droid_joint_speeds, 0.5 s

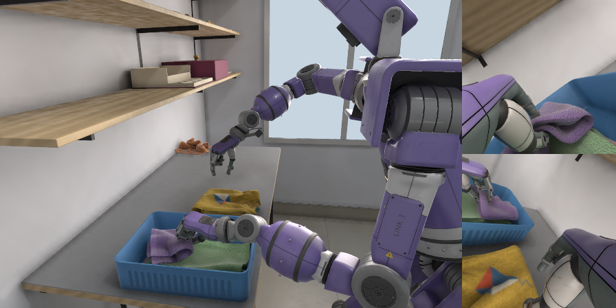R joints 123 65 -126 101 102 -18 -16, 529 -245 158, 11 10 -99, 75 64 14, 28, tips 15 17 124, 15 76 125, 6 44 74, -10 40 66. L joints 26 11 -23 101 -22 -27 33, 562 76 82, 62 -11 -78, -77 13 -63, 1, tips 14 -35 124, 17 -58 125, 6 -44 67, -10 -42 59. Torso joints 454. Base. Camera 270 745 569, 21 -93 -32, -98 -21 -3

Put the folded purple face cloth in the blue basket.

[0.00, 0.00, 0.00, 0.00, 0.00, 0.00, 0.00, 0.71, 0.000, 0.000, 0.000, 0.000, 0.000, 0.000, 0.000, 0.000, 0.000, 0.000, 0.000, 0.000, -0.03, 0.01, -0.01, 0.07, 0.01, -0.05, -0.01, 0.81, 0.000, 0.017, 0.002, -0.002, -0.016, 0.002, 0.000, 0.000, 0.005, 0.000, 0.002, 0.008, 0.000, 0.000, 0.000, 0.000]
